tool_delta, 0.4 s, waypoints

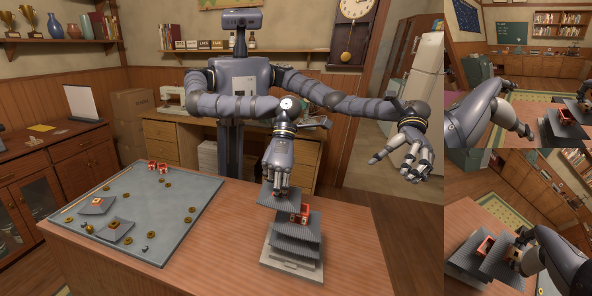R 158 359 499, 0 100 1, -36 0 -93, 26, tips 14 25 124, 23 65 126, 6 66 125, -10 43 56, -22 41 51. L 420 287 489, -67 71 -21, -1 28 96, 96, tips 15 12 123, 21 -106 124, 4 -106 125, -13 -107 122, -28 -104 102. Base. Camera 580, -1 42 91, 100 1 0

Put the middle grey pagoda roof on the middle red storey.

R553500506499501502485t502520494i499490498m499492496r500500500l500500500 L501500500 B500500500
